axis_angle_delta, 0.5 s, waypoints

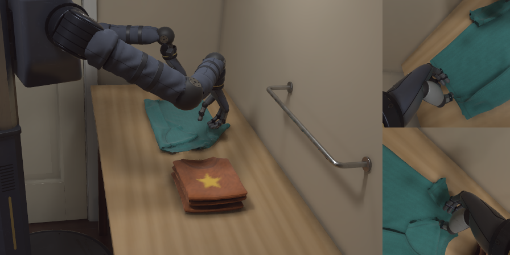R 567 -127 65, -47 16 -87, 82 -27 -50, 27, tips 15 26 124, 21 68 125, 4 68 125, -13 69 122, -28 71 110. L 586 166 59, -33 13 -93, -86 36 36, 27, tips 16 -26 124, 21 -67 125, 4 -68 125, -13 -68 122, -28 -70 109. Camera -372 -1442 864, 49 74 -46, 85 -52 7

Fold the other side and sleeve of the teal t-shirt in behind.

right position: 2.7 2.6 -0.2; rotation: -0.38 -0.78 -0.50 15.1; gripper: 3.3; thumb: 0.0 -0.3 0.0; index: 0.0 0.3 0.0; middle: 0.0 0.3 0.0; ring: 0.0 0.3 0.0; little: 0.0 0.2 0.0
left position: -5.3 1.0 -1.8; rotation: -0.40 -0.91 -0.11 32.5; thumb: 0.0 0.0 0.0; index: 0.0 0.0 0.0; middle: 0.0 -0.1 0.0; ring: 0.0 0.1 0.0; little: 0.0 0.0 0.0
